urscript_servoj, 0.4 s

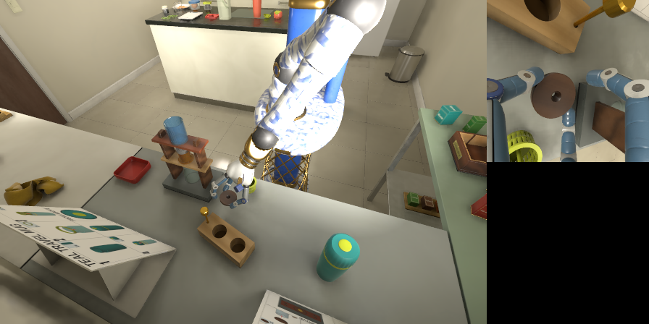R joints -41 46 -42 139 6 -16 116, 457 -93 79, 42 -41 -81, -36 -89 27, 59, tips 0 -40 146, 28 16 146, -34 21 146. Torso joints 587. Base. Camera 799 148 679, -62 -29 -73, -37 93 -5
servoj([-0.7233, 0.7949, -0.7370, 2.4263, 0.0985, -0.2861, 2.0203])
rq_move(149)
set_thumb([0.000, -0.040, 0.146])
set_index([0.028, 0.016, 0.146])
set_middle([-0.034, 0.021, 0.146])
set_torso([0.587])
set_base([0.000, 0.000, 0.0000])

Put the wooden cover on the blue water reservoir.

servoj([-1.0023, 0.5462, -1.1204, 2.4250, 0.1126, 0.0431, 1.8974])
rq_move(176)
set_thumb([0.000, -0.034, 0.145])
set_index([0.028, 0.017, 0.146])
set_middle([-0.030, 0.014, 0.145])
